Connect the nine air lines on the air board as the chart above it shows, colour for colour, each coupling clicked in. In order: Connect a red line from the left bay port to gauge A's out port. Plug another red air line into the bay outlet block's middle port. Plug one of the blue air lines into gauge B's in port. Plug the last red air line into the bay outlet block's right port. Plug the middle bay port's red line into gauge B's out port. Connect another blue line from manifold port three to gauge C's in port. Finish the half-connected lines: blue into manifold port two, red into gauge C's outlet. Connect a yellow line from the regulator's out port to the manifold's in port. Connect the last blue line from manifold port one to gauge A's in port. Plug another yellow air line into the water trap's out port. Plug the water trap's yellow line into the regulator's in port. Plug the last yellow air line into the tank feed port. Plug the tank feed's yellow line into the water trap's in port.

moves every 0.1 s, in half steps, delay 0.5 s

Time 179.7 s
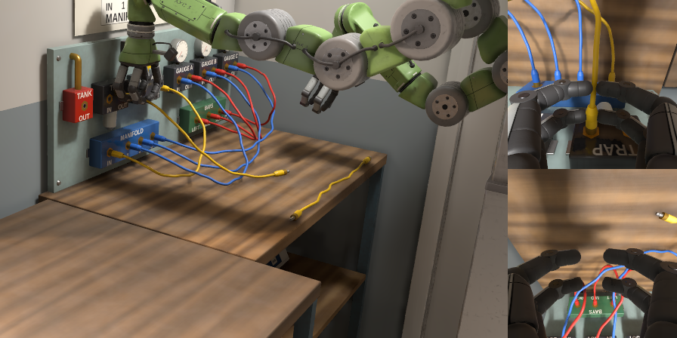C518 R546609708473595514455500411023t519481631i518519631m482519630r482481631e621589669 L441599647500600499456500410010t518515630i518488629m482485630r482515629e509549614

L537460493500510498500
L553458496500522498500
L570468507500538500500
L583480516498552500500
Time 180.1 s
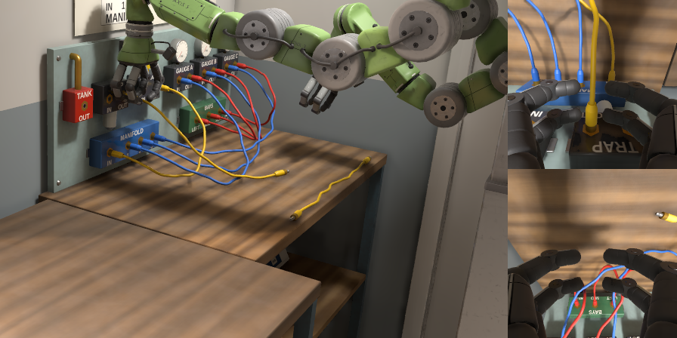C518 R545609708473595514455500411023t519481631i518519631m482519630r482481631e621590669 L441597647501600499456500410024t518520631i518480631m482480631r482520631e510548614

L592492523500562500500
L593500528502566502500
R502500498 L595506528503570506500
Re500500500 L595510528505570511500e576542487
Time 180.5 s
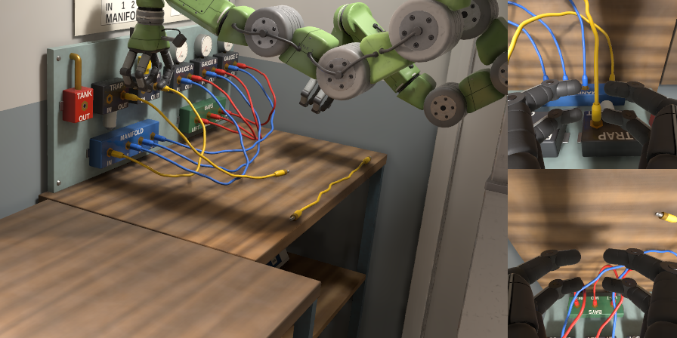C518 R545609708473595514455500411023t519481631i518519631m482519630r482481631e621589669 L450589646500600500446500416023t518519631i518481631m482481631r482519631e518548612

R502498496 L595514528504570513500
L596516526504570515500
L596520526504570515500
R502500498 L593524528502570514500
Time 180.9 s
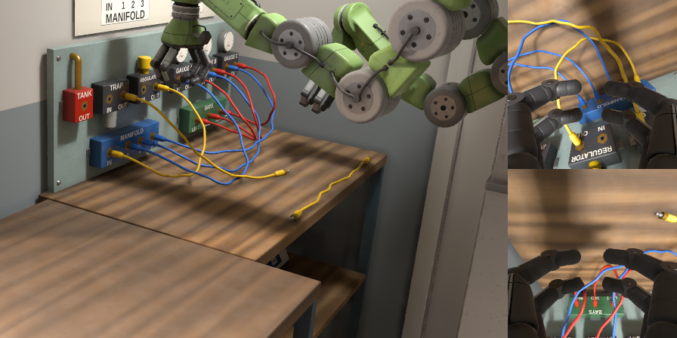C518 R545609708473595514455500411023t519481631i518519631m482519630r482481631e621589669 L467587651497600501418498443023t518519631i518481631m482481631r482519631e529553612

R502500498 L591528527499570510500
R502500498 L591532527495568505500
R502500498 L583544526490562499500
L572560523485554494500
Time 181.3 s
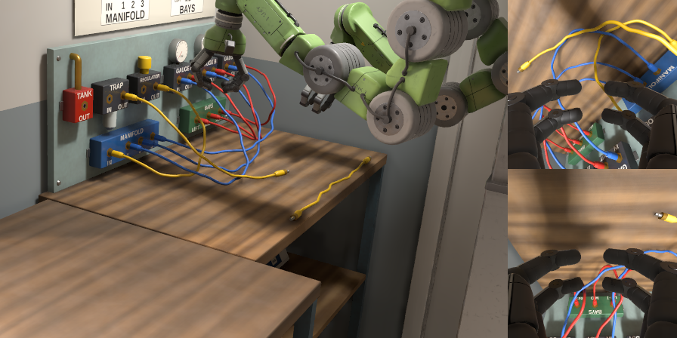C518 R546609707473595514455500411023t519481631i518519631m482519630r482481631e621589669 L489590658487599510401487498023t518519631i518481631m482481631r482519631e550568607

R502500498e498508502 L554584519485540492500e510510503
L541602513485528490500
L525610507487518490500
L516600504489512491500e502536502
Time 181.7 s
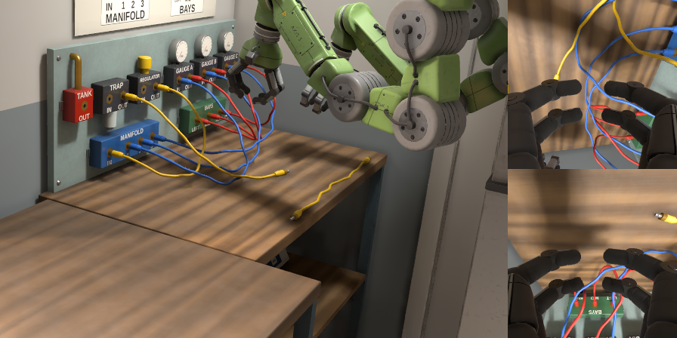C518 R546609707473595514455500411023t519481631i518519631m482519630r482481631e621589669 L506596663485598515411480541023t518519631i518481631m482481631r482519631e558576604

L508574501491506493500
L504548499495502495500
L502522498
hold
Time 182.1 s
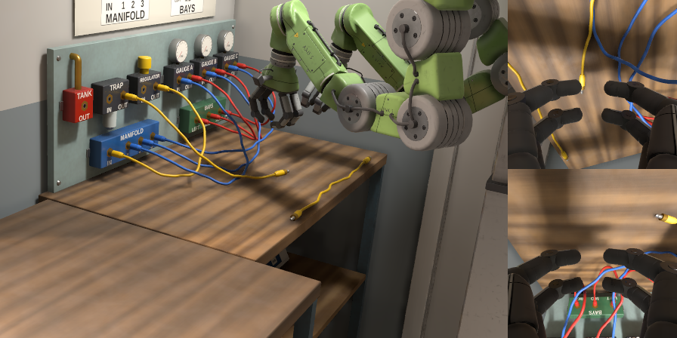C518 R546609707473595514455500411023t519481631i518519631m482519630r482481631e621590669 L520616667495600506429493570023t518519631i518481631m482481631r482519631e563584604

hold
hold
L502510498
L502524498500498502500
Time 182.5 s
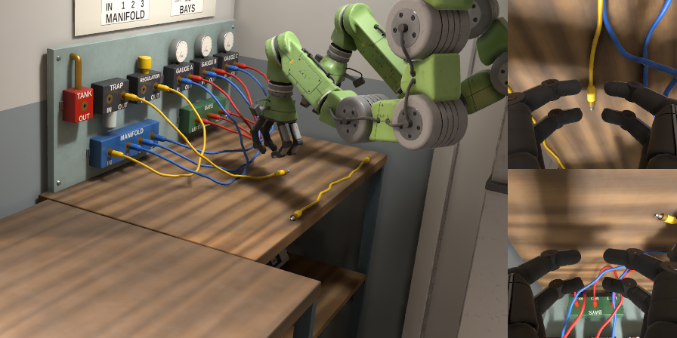C518 R546609707473595514455500411023t519481631i518519631m482519630r482481631e621590669 L521631667500600499432501573023t518519631i518481631m482481631r482519631e562587605

L502536498500496502500
L504542500500494500500
L504542500
L502536498
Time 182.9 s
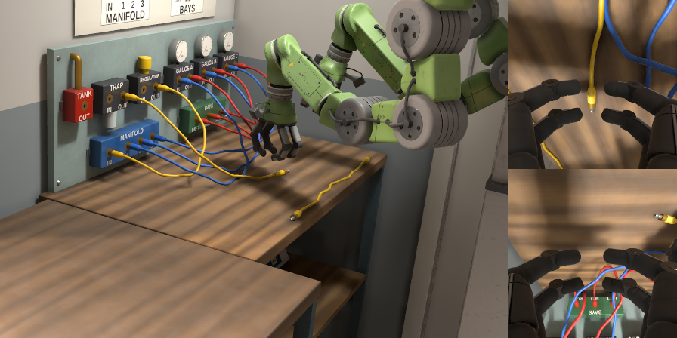C518 R546609707473595514455500411023t519481631i518519631m482519630r482481631e621590669 L521631667500600500432500573023t518519631i518481631m482481631r482519631e563588605

L502526498
L502516498
hold
hold
